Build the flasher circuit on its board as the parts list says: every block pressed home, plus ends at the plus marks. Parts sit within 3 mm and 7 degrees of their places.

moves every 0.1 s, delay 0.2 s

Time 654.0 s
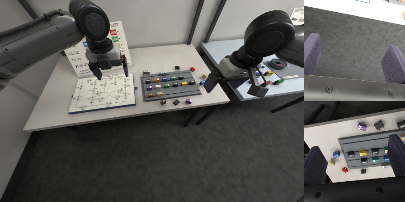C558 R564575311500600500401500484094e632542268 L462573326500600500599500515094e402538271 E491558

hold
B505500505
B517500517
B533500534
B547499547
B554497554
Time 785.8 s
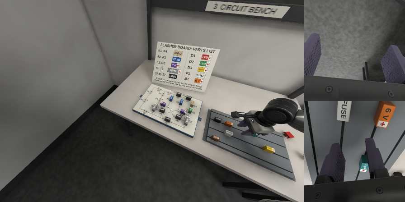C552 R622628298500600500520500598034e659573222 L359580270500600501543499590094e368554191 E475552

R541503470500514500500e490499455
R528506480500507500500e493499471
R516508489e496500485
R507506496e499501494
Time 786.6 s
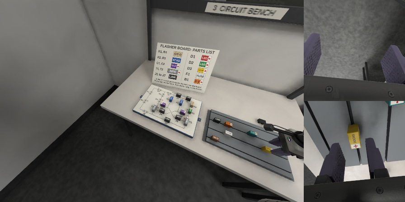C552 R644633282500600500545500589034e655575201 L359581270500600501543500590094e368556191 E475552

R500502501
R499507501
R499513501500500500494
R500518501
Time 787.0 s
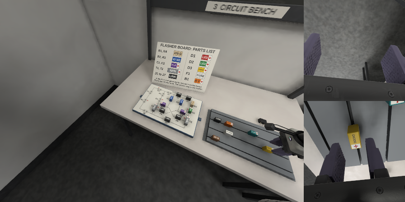C552 R644631282500600500546500589034e655573202 L359580270500600501543499590094e368554191 E475552

R500520501
R500516500
R500511500
R500505500
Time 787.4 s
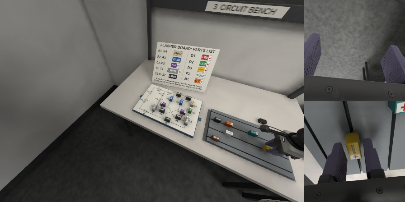C552 R644639282500600500546500589028e655574203 L359580270500600501543500590094e368554191 E475552

R500502500500500500472
R500500500e500504499
hold
hold
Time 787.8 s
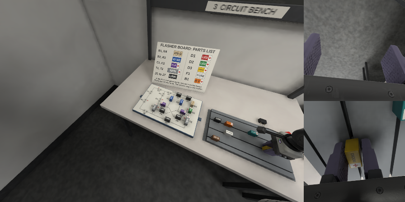C552 R644641282500600500546500589019e656574204 L359580270500600501543500590094e368554191 E475552

R500498500
R500492500
R498484501
R491473508
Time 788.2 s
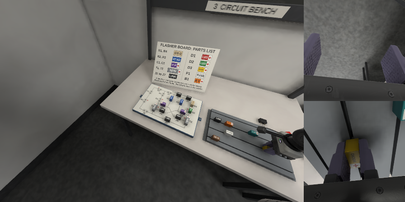C552 R644638280500600500545500589017e656572202 L359577265500600501542499591094e369552186 E475552

R481466517500497500500e505494515
R465473530500486500500e508499536
R452487540500474500500e510501557
R444498546500464500500e509504570
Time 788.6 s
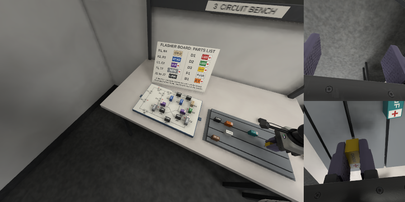C552 R640630285500600500545500589017e656572206 L359580270500600500543500590094e368554191 E475552

R443499547500458500500e504504575
R443500547500456500500e497502578
R444501546500455500500e490504579
R444500546500455501500
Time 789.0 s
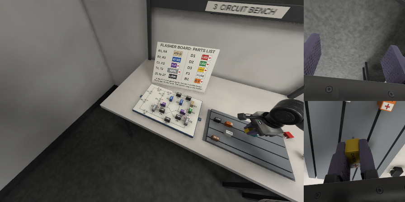C552 R616627305501600500491500600017e659574241 L359580270500600501543500590094e368554191 E475552

R444500546500456501500
R444500546500456500500
R444500546500455500500
R444500546500455501500
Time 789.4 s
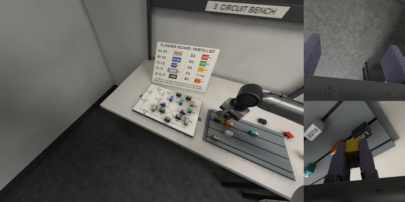C552 R593627325500600500433501574017e650575272 L359580270500600501543500590094e368554191 E475552

R444500546500455501500e456503559
R444500546501456500500e452499555
R444500547501456500500
R445500547501456500500
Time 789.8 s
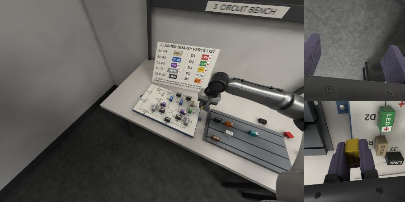C552 R573627341500600499404500526017e637577292 L359580270500600501543500590094e368554191 E475552

R445500547500455500500
R445500547501455500500
R445500547501456501500
R445501546501458501500e430500526
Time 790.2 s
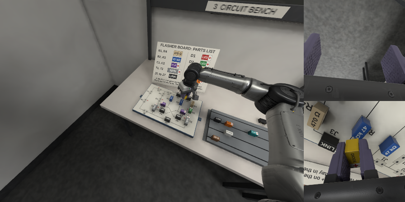C552 R546627363501600499410500455017e607577315 L359580270500600501543500590094e368554191 E475552

R447502545501463500500e425499521
R453507541501475500500e426504514
R462514533501487500500e433508508
R478519520
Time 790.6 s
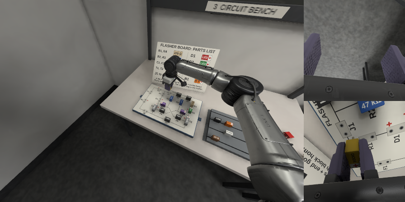C552 R523628382500600499449499414017e576578324 L359580270500600501543500590094e368554191 E475552

R492518510
R502512504
R502504502
hold
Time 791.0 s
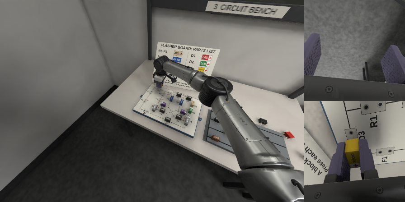C552 R515634389500600499455500411017e565581325 L359580270500600501543500590094e368554191 E475552

R500499501500500500500
R501500500
hold
R500503500
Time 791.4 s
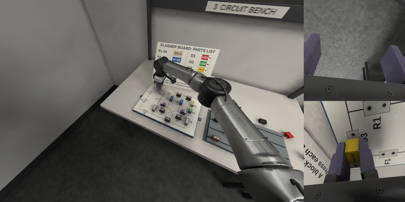C552 R515635390500600500455500411017e564582325 L359580270500600501543500590094e368554191 E475552

R499504501
R499506500
R500506500
R501506500
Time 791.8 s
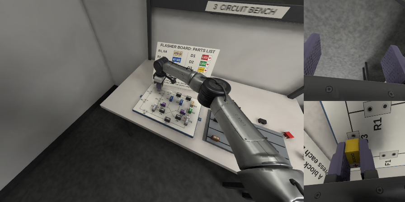C552 R515636390500600500454500411017e564583325 L359580270500600501543500590094e368554191 E475552

R501506500
R500506500
R500506500
R500506500
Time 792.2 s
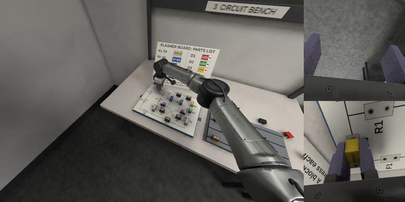C552 R515639390500600500454500411017e563584325 L359580270500600501543500590094e368554191 E475552

R500506500
R500507500
R500510500
R500512500
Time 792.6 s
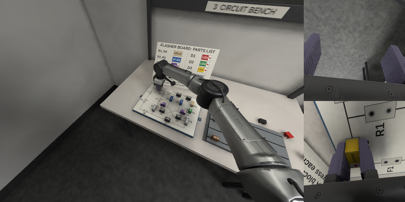C552 R515640390500600500454500411017e563585324 L359580270500600501543499590094e368554191 E475552

R500514500
hold
R499500500
R500500500
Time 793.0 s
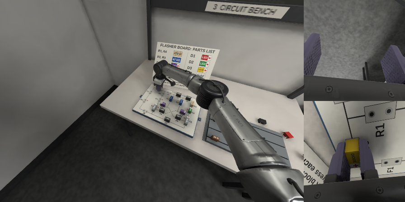C552 R515640390500600500454500411017e563585324 L359580270500600501543499590094e368554191 E475552

hold
hold
hold
hold
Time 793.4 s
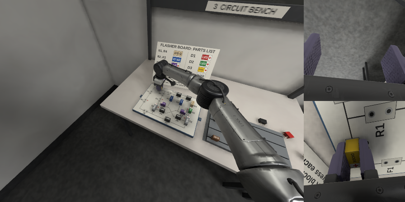C552 R515640390500600500454500411017e563585324 L359580270500600501543499590094e368554191 E475552

R500500500500500500510
hold
hold
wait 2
R500495501
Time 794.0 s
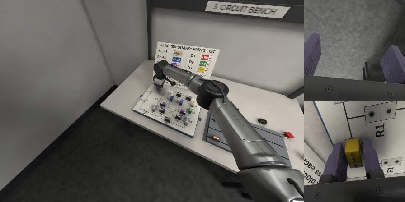C552 R515640390500600500454500411027e563585324 L359580270500600501543500590094e368554191 E475552

R500489501
R506479496
R515470488500500500507
R530473477
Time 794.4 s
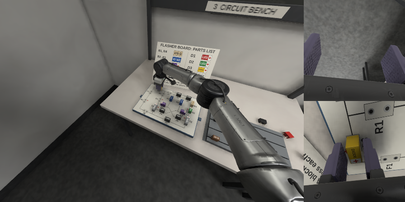C552 R515637390500600500455500411027e563584325 L359580270500600501543500590094e368554191 E475552

R545485465e571490491
R554495457e579494483
R557499454e576496477
R556501455
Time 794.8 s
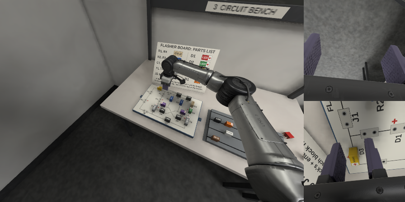C552 R529628379500600501454501411034e584579323 L359580270500600501543499590094e368554191 E475552

R555500456
R555501455
R555501455
R556501455
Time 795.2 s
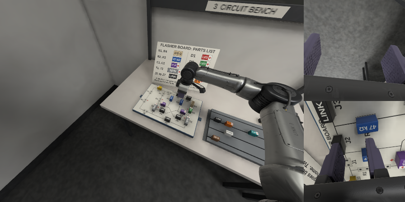C552 R551625358500600501455501411034e613576310 L359577265500600501542499591094e369552186 E475552

R556500456
R556500455
R555500455
R551502458
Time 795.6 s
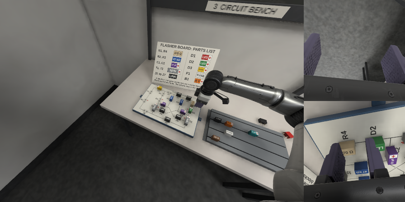C552 R577625337500600501455501411034e640574286 L359577265500600501542499591094e369552186 E475552

R546503463
R534505473
R520508484
R509507493
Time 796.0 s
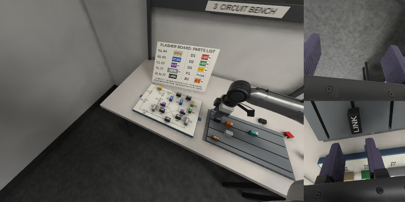C552 R595626322500600500455500411034e653571265 L359577265500600501542499591094e369552187 E475552

R503503498
hold
hold
R500507500
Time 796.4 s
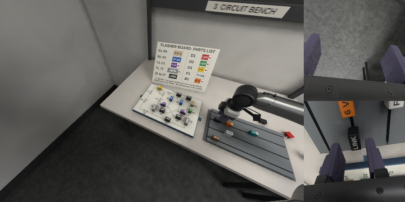C552 R598628320500600500455500410034e654571262 L359577265500600501542499591094e369552186 E475552

R499515500500501500494
R499520500
R499520500
R499516501
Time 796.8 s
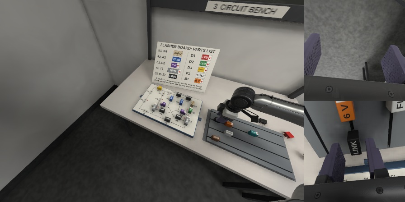C552 R597632320500600500455500411034e654571263 L359577265500600501542500591094e369552186 E475552

R500511500
R500505500
R500502500500500500472
hold
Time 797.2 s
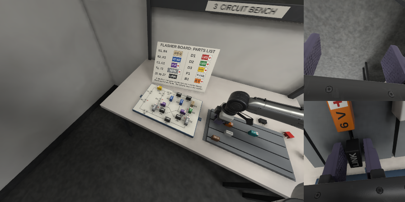C552 R597638320500600500455500411028e653571264 L359577265500600501542500591094e369552186 E475552

hold
hold
R500499500
R500493500
R499485501
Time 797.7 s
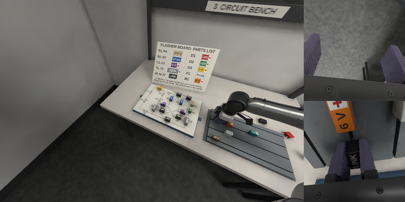C552 R597638320500600500455500411017e653571265 L359577265500600501542500591094e369552186 E475552

R493473506
R484466514
R469472528
R456486540
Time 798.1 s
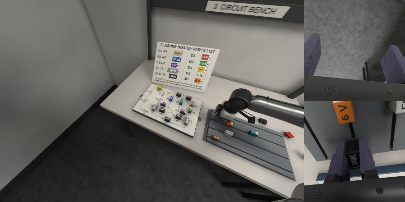C552 R595630322500600500455500411017e652571267 L359577265500600501542500591094e369552187 E475552

R448495546e463505560 Le500499500
R447499546
R448499546
R448502546
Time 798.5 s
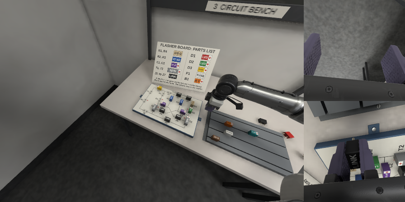C552 R580625336500600499455499411017e643574283 L359577265500600501542500591094e369551186 E475552

R448501546
R447501547501499500500
R448501547e440501537
R449502545e438500532
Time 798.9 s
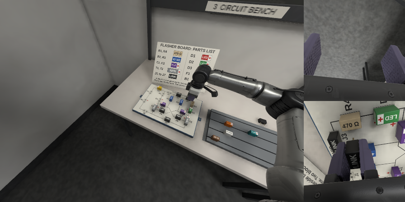C552 R556627360500600499454499411017e616578310 L359580270500600501543500590094e368554191 E475552

R456508539e444502524
R465517531
R480520519
R492518508
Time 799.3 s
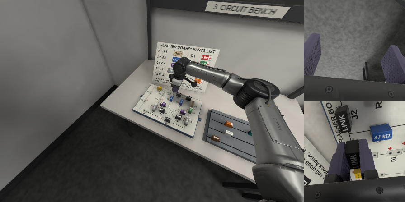C552 R537629377500600499455499411017e593579321 L359580270500600501543500590094e368554191 E475552

R500510503
R502504501
hold
hold
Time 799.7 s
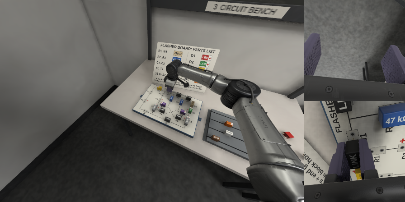C552 R533635380500600500455500411017e589582322 L359580270500600501543500590094e368554191 E475552

R500501500
R500503500
R501505500
R501506500
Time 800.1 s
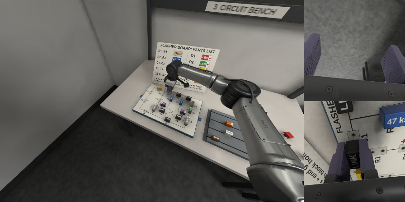C552 R533635380500600500455500411017e589582322 L359580270500600501543500590094e368554191 E475552

R500506500
R500506500
R500506500
R500507500
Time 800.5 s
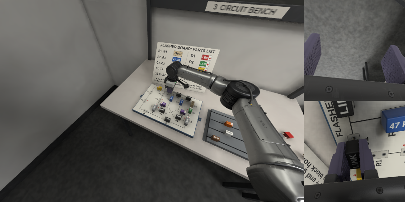C552 R533638380500600500455500411017e589583322 L359580270500600501543500590094e368554191 E475552

R500506500
R500506500
R500506500
R500507500
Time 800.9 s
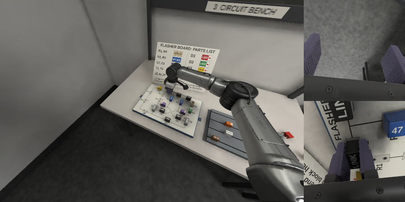C552 R533640380500600500455500411017e589584322 L359580270500600501543500590094e368554191 E475552

R500509500
R500512500
R500514500
hold
hold
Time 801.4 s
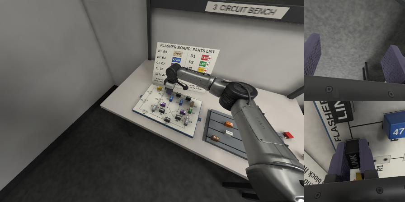C552 R533641380500600500455500411017e589585321 L359580270500600501543499590094e368554191 E475552

R500500500
hold
hold
hold
hold
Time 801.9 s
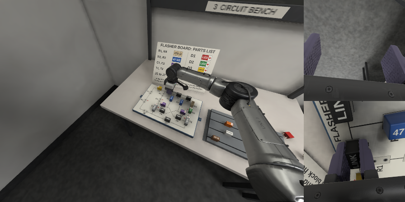C552 R533641380500600500455500411017e589585322 L359580270500600501543500590094e368554191 E475552

hold
R500500500500500500510
hold
hold
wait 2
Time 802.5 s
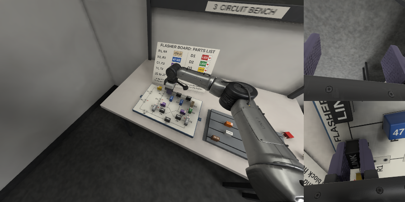C552 R533641380500600500455500411020e589585322 L359580270500600501543499590094e368554191 E475552

hold
R500496500
R500490500
R504481497
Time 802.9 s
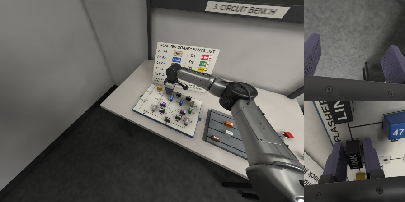C552 R533640380500600500455500411027e589585322 L359580270500600501543500590094e368554191 E475552

R512472491
R525473481500500500507
R539482468
R549493459e559494474
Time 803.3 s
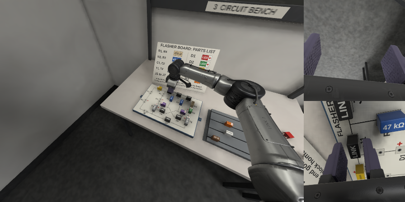C552 R538630376500600500455500411027e597581319 L359580270500600501543499590094e368554191 E475552

R553499456e559494469
R553501456
R553501457
R553500457
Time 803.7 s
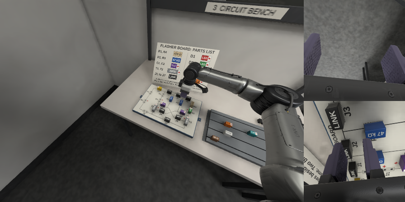C552 R558629359500600501455501411027e621579307 L359581270500600501543499590094e368555191 E475552

R553501456
R553501456
R553501456
R553500457
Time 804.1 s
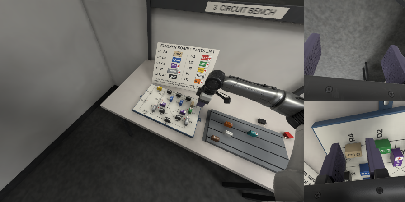C552 R580629341500600501455501411034e641577287 L359580270500600501543499590094e368554191 E475552

R553500457e533492438
R549501460e526494440
R543503464e518496447
R531505474
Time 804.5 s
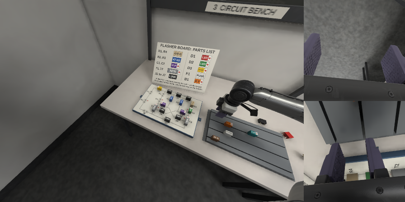C552 R599629326500600501455501411034e652574268 L359580270500600501543499590094e368554191 E475552

R519508484
R510507492
hold
hold
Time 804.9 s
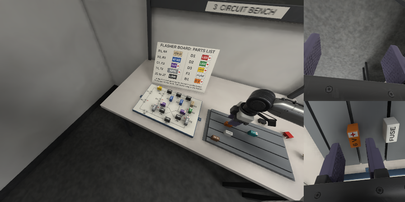C552 R611631316500600500455500411034e658572250 L359580270500600501543499590094e368554191 E475552

hold
R499507501
R499514501500501500494
R499520501
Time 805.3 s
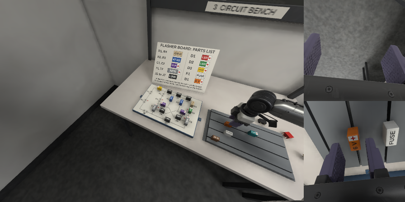C552 R611632316500600500455500411034e658572250 L359580270500600501543500590094e368554191 E475552

R499521501
R500517500
R500510500
R500505500
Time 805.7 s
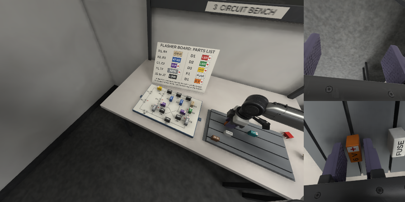C552 R611640316500600500454500411028e657572252 L359580270500600501543500590094e368554191 E475552

R500502500500500500472
hold
hold
hold
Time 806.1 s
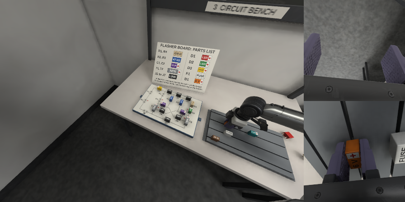C552 R611641316500600500454500411018e657572253 L359580270500600501543500590094e368554191 E475552

R500498500
R500493500
R498485501
R491473503500499500500
